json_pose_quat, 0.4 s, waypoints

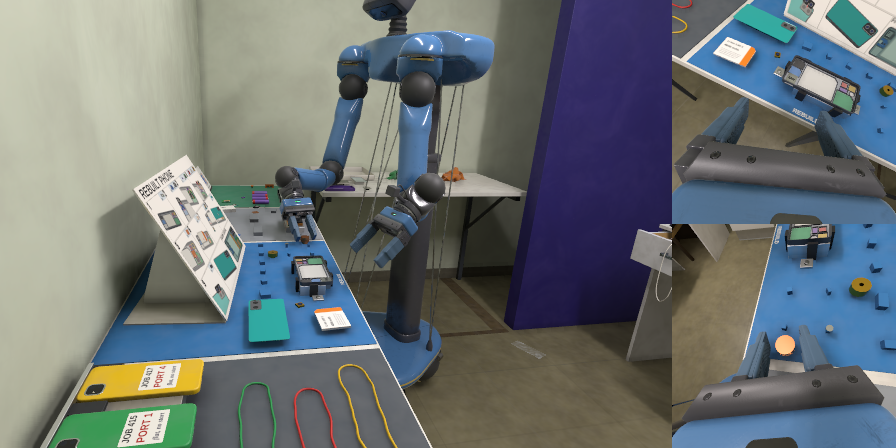R 468 254 27, 0 77 -64, 100 0 0, 42. L 441 576 83, 76 5 -64, 7 -100 0, 94. Base. Camera 932 1376 438, -43 -85 -29, -90 44 4
{"right": {"position": [0.468, 0.254, 0.027], "rotation": [0.299, -0.641, -0.641, -0.298], "gripper": 0.042}, "left": {"position": [0.441, 0.576, 0.083], "rotation": [0.014, -0.906, -0.030, -0.422], "gripper": 0.094}, "base": [0.000, 0.000, 0.000]}

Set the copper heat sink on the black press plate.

{"right": {"gripper": 0.021}, "left": {"position": [0.441, 0.576, 0.084]}}
